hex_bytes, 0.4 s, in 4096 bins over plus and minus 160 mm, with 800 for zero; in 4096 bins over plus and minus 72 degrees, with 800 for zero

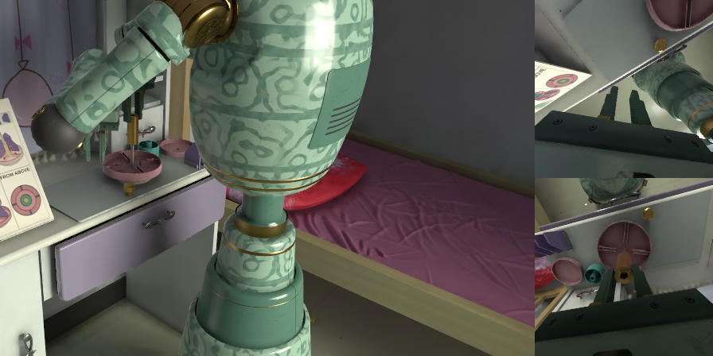R -300 567 1487, 1 100 0, -58 0 -81, 29. L -345 594 1272, 1 100 0, 99 -1 16, 22. Base. Camera 752, 5 43 90, 99 -11 0

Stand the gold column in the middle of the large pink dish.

7F77F7AB6800800800CAB800800800800800800CCD800800800
